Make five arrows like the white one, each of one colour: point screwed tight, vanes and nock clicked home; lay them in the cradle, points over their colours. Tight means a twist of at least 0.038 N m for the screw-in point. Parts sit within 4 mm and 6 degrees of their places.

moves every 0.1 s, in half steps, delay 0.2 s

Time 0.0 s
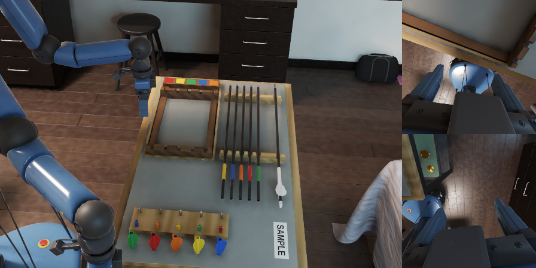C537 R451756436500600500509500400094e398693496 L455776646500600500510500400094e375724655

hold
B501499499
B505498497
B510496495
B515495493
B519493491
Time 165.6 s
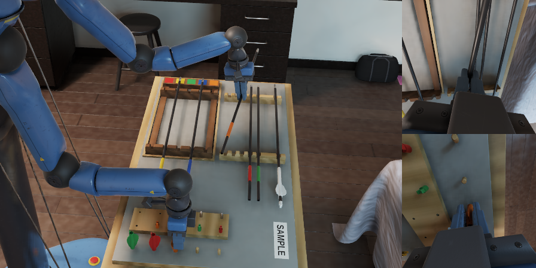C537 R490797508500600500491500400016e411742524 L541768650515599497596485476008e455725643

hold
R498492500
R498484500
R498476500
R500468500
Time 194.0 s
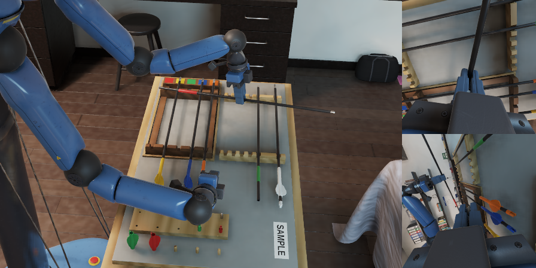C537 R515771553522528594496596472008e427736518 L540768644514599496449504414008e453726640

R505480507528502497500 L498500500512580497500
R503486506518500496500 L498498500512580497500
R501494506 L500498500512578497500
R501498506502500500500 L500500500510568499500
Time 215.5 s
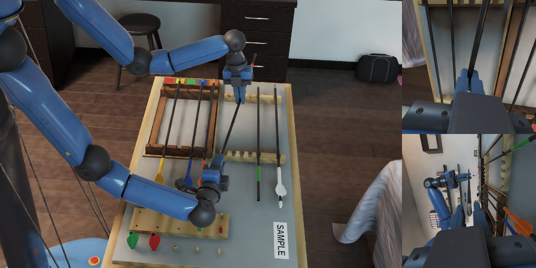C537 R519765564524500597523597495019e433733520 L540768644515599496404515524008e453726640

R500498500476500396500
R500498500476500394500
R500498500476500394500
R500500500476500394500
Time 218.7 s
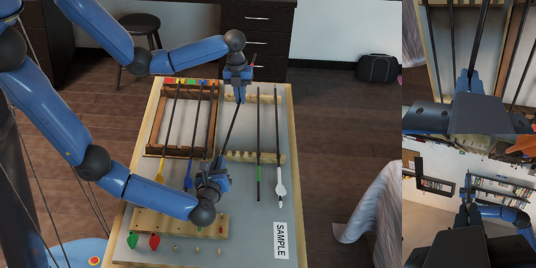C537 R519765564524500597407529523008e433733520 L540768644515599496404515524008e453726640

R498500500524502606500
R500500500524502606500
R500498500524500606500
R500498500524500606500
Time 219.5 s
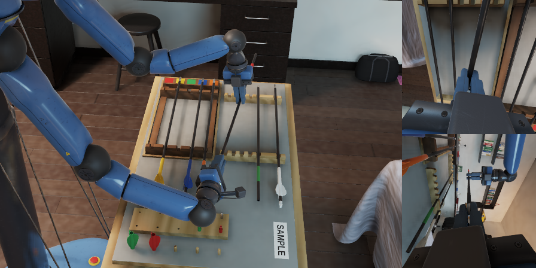C537 R519765564524500597481402505008e433733520 L540768644514599497404515524008e453726640

hold
hold
R500498500
hold
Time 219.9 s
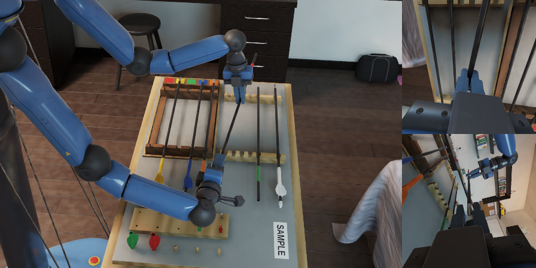C537 R519765564524500597508400498019e433733520 L540768644515599496404515524008e453726640

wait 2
R500500498491500455500 L500500504
R500500498479500410500 L501500512
R498500498476500396500 L504498520
R498500498476500394500 L505498526
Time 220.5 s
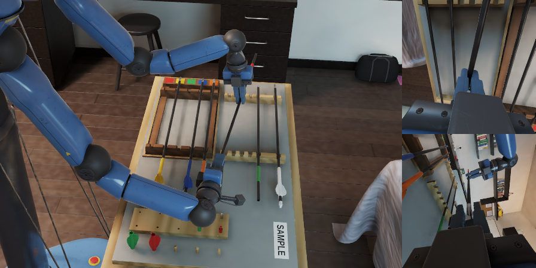C537 R519765564524500597494400501019e434733520 L540768644515599496404515524008e453726640

R500498498476500394500 L505500524500496500500
R500498500476500394500 L502500516498492500500
R498500498475500392500 L501498508498482500500
R498500498476500394500 L500498502496472500500
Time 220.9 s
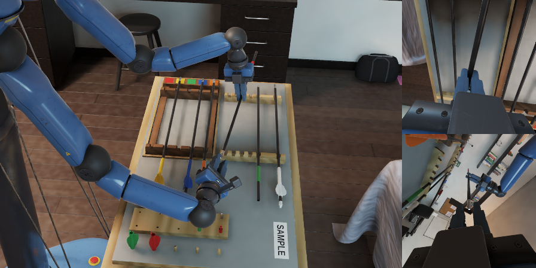C537 R519765563524500597425437519019e433733520 L541768649515599496404515523008e454725642

R500498498476500394500 L500498500494464501500
R500498498476500394500 L500498500492456503500
R500500498476500394500 L500498500492448503500
R498500498476500400513 L500500500492444501500
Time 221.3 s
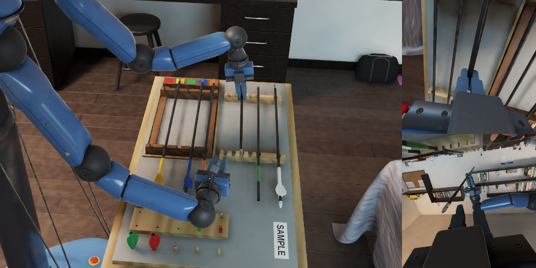C537 R519765563524500597404515524019e433733520 L541768650515599496401515503008e455725643

R493502493480498436500 L498500500492442501500
R486506487483494476500 L498498500490442503500
R477510478479492492500 L500498498490442503500
R470514469471490493500 L500498500492442501500
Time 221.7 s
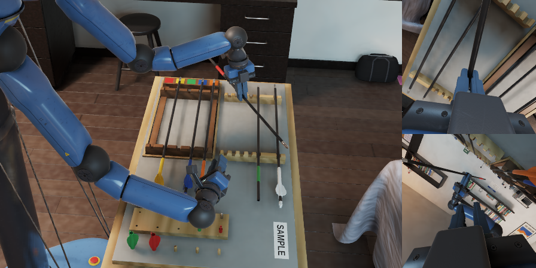C537 R519765562524502597436575514019e432733520 L541768650515599497409512461008e454725643

R466516466467486492500 L500500500492442501500
R466516464467486492500 L498500500490442503500
R466518464467486492500 L500498500490442503500
R466518464465486492500 L500498500492442501500
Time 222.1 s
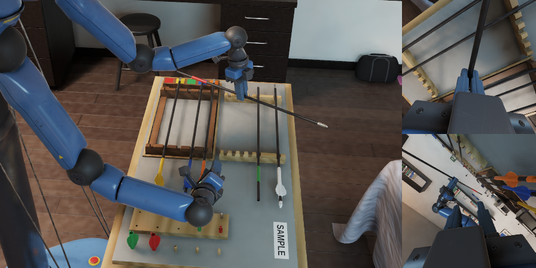C537 R514768557518517597440580497032e428735518 L541768650515599497431508428008e455725643

R466518464465486492500 L500500500492442501500
R466516464467486490500 L498500500492442501500
R465516462467486490500 L498498500490442501500
R467516460465486492500 L500498498490442503500
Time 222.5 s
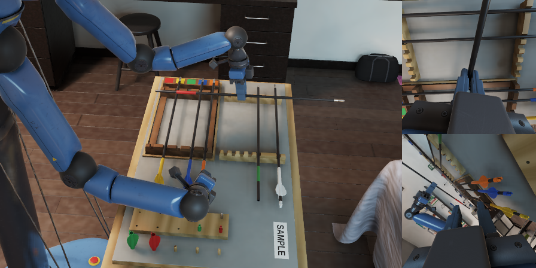C537 R505772548509545589447578466032e423738518 L541768650515599496475500403008e455725643

R467516460465486492500 L500498500492442503500
R467516462467486490500 L500500500492442501500
R467516460467488490500 L500500500490442501500
R467516460465488492500 L500498500490442501500
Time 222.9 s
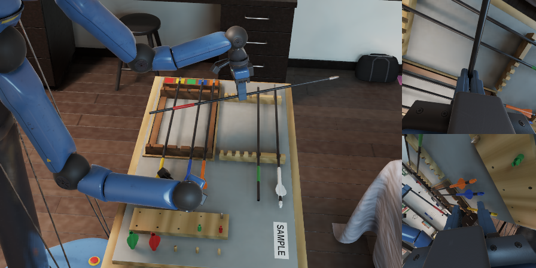C537 R497776539504566575457569441032e419739519 L541768650514599497520494402008e455725643

R467514460465486492500 L498498500492442501500
R467514460465486492500 L498500500492442503500
R467514458465486494500 L500500500492442503500
R469514455465486496500 L500498500492442501500
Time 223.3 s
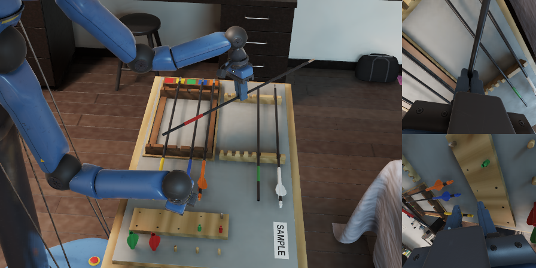C537 R490779530503583555468553421032e413742521 L541768650515599496561488422008e454725643

R467514456466486498500 L500498500492444501500
R467512456466486498500 L500500500492448501500
R467512456466486500500 L500500500494462501500
R467512458466486500500 L498498500496478500500
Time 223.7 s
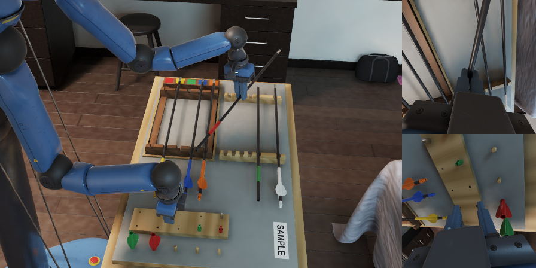C537 R483783521501595531479531407032e407743523 L541768650515599497589485456008e455725643

R472510463470488500500 L500498500498490500500
R478506470476490499500
R488502481486494500500
R495502493494498501500
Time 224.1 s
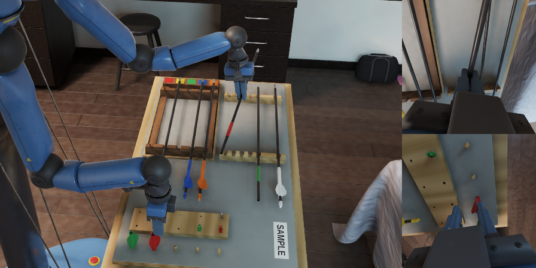C537 R476785511500600507489507401032e400745526 L541768650515599496596485476008e455725643

hold
hold
hold
R498506502
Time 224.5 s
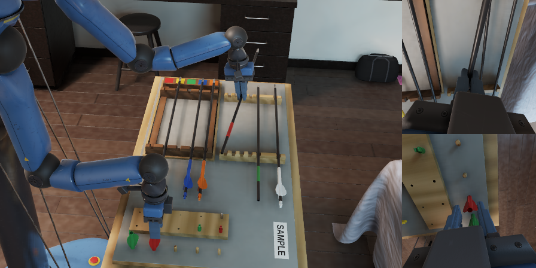C537 R474786509499600500492500400032e398745526 L541768650515599496596485476008e455725643

R498514502
R500524500500500498500
R500530500
R500534500
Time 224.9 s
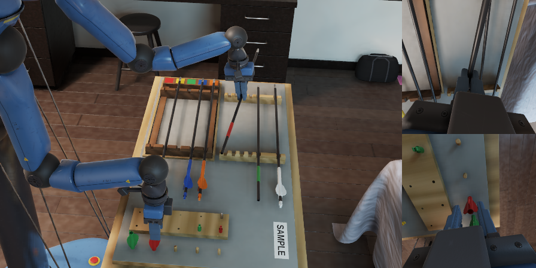C537 R474788509500600500492500400032e398745526 L541768650515599496596485476008e455725643

R500532500
R498526500
R498518500
R500510500
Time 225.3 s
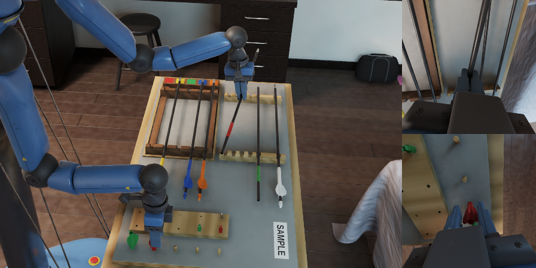C537 R474794509500600500492500400032e397745527 L541768650515599496596485476008e455725643

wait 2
R500498500500500500468
hold
R500500500
hold
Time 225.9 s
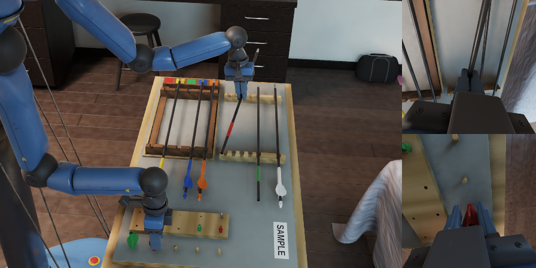C537 R474797509500600500492500400032e396745527 L541768650515599496596485476008e455725643

hold
hold
hold
hold
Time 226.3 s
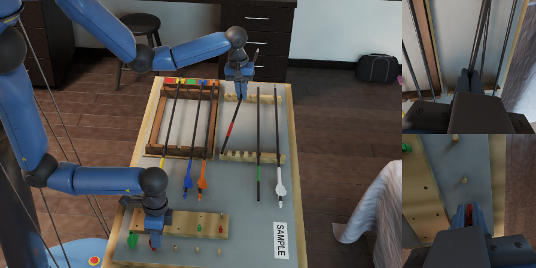C537 R474797509500600500492500400016e396745527 L541768650515599496596485476008e455725643

R498492500
R498484500
R500476500
R500466500
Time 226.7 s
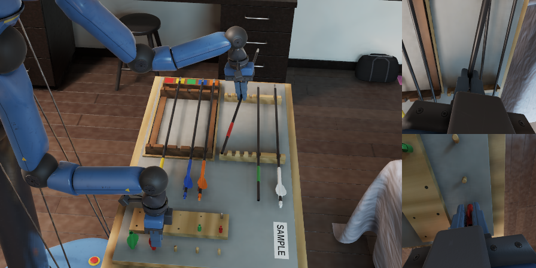C537 R474796509500600500492500400016e396745527 L541768650515599496596485476008e455725643

R502462504502500500500
R507464509508502499500
R516472520518502498500
R528478531526502497500
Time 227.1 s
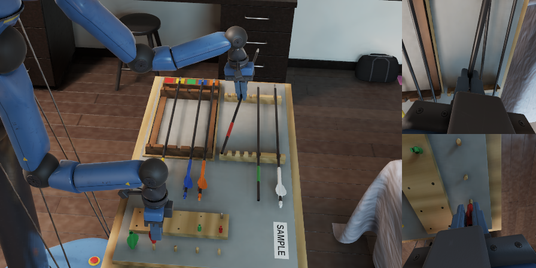C537 R474790509500600501492501400016e397745526 L541768650515599496596485476008e455725643

R535484538534502496500
R537486542538502494500
R537484544538504494500
R537482544538504494500
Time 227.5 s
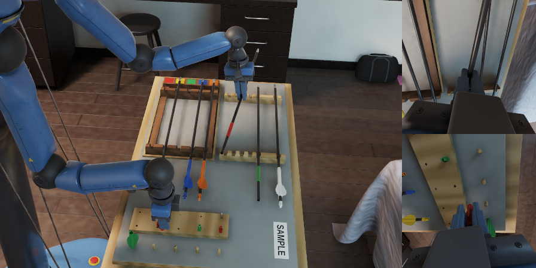C537 R481784517503597523490523403016e403744525 L541768650515599496596485476008e455725643

R535484544538504494500
R537482542538504494500
R537482542538502494500
R539482542538502494500
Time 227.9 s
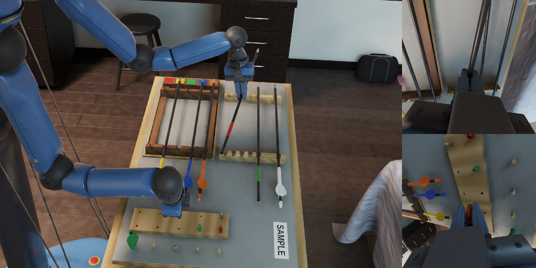C537 R489781527509587549489550414016e408743522 L541768650515599496596485476008e455725643

R537482542538504494500
R537480540538504494500
R537480540538504494500
R537478540538504494500
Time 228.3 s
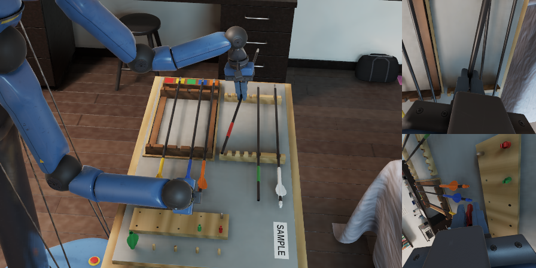C537 R498777536514569571491573432016e413741520 L541768650515599496596485476008e455725643

R537478540538504494500
R537480538536504494500
R537480538536502494500
R537478538538502494500
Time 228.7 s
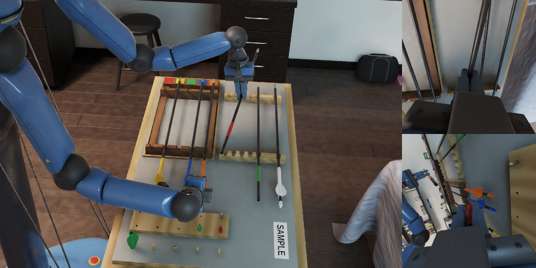C537 R507772545519545587493589456016e419739518 L541768650515599496596485476008e455725643

R536478536538504494500
R536478534536504494500
R532480534532504494500
R528484533526504497500
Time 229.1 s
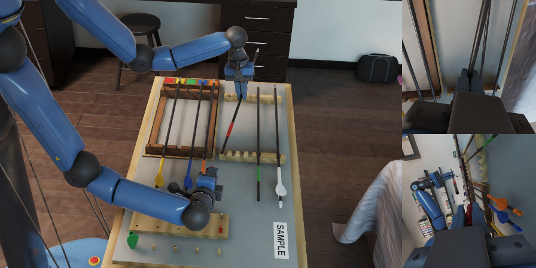C537 R515768553522517596497598483016e427736517 L541768650515599496596485476008e455725643

R517490526516502498500
R510494519508500499500
R503498512
R501500506 L498498500
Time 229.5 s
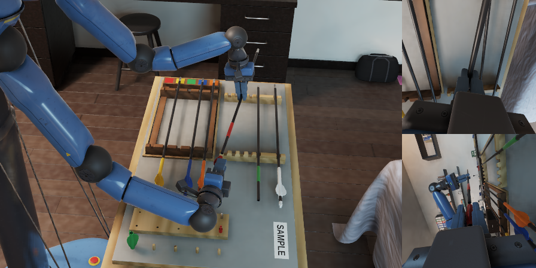C537 R520765559524501597500600499016e434732518 L541768650515599496596485476008e455725643

hold
hold
hold
R498498502
R498498504
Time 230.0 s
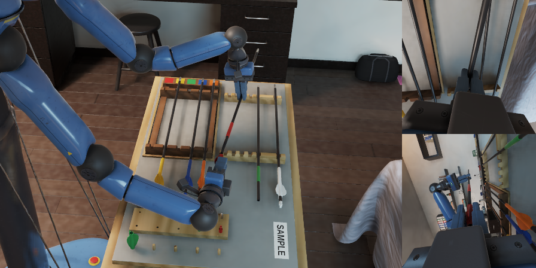C537 R521765561524500597500600500016e436731518 L541768650515599496596485476008e455725643

R499498506
R501498508
R501498508
R501498510
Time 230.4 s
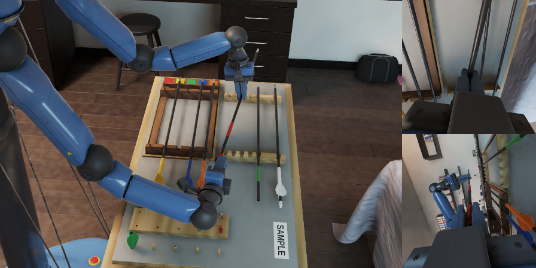C537 R521765562524500597500600500016e435732519 L541768650515599496596485476008e455725643

R501500512
R503500512
R503500510
R501500506
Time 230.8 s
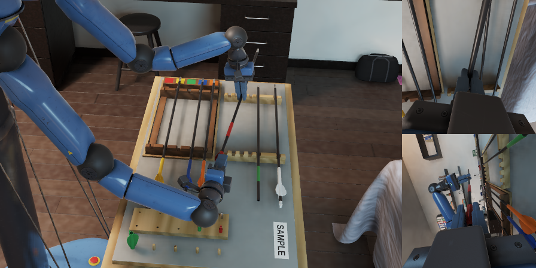C537 R521765564524500597500600500016e435732520 L541768650515599496596485476008e455725643

hold
hold
R501498510
R505498522
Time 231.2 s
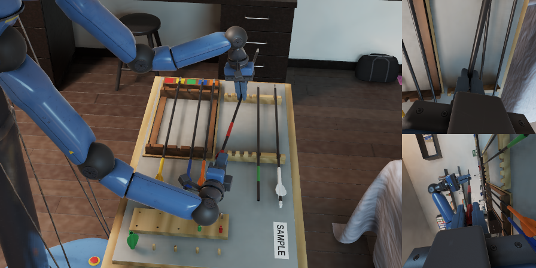C537 R522765565524500597500600500016e436731520 L541768650515599496596485476008e455725643

R508498537
R512500549
R512500555
R513500557
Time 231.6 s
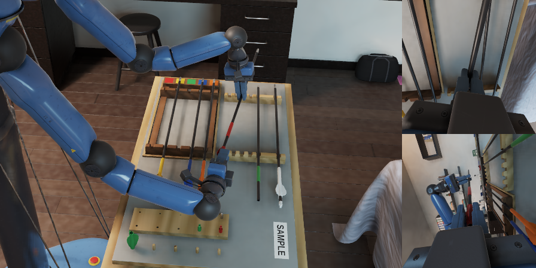C537 R523765570524500597500600500016e437731522 L541768650515599496596485476008e455725643

R512498551
R509500541
R508500535
R508498531
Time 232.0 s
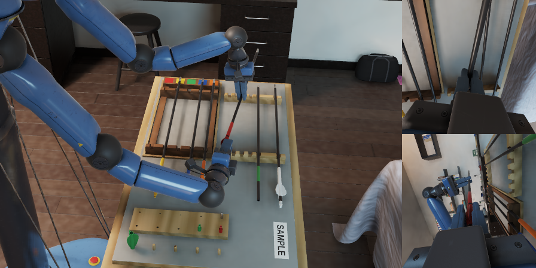C537 R526765583524500597500600500016e440729527 L541768650515599496596485476008e455725643

R508498533
R506498536
R504496532
R503496528
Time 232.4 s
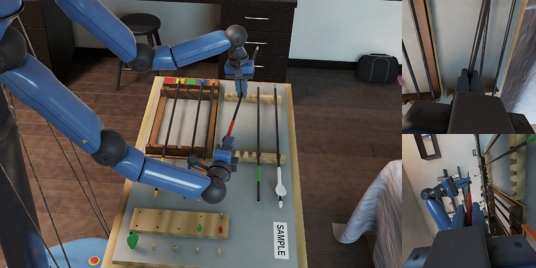C537 R527765586524500597499600500016e443727529 L542768653515599498596485477008e455725644

R503498526500502498500 L495502474494502503500
hold
hold
hold
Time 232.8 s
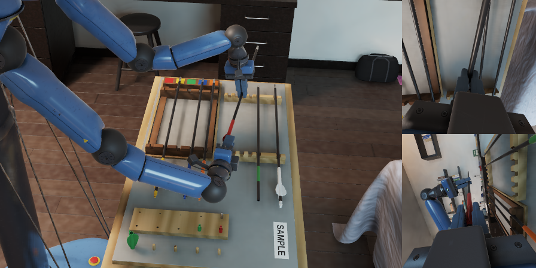C537 R528765587524500597500600500016e443727529 L542768653515599499596485477008e455725644

R500496514
R499496506
R495498495
R494498487
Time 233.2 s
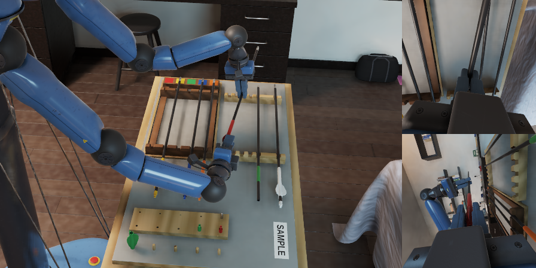C537 R528765587525500597500600500016e443727529 L542768653515599499596485476008e455725643

R494498487500500500500
R495500491500500500516
R497500492
hold
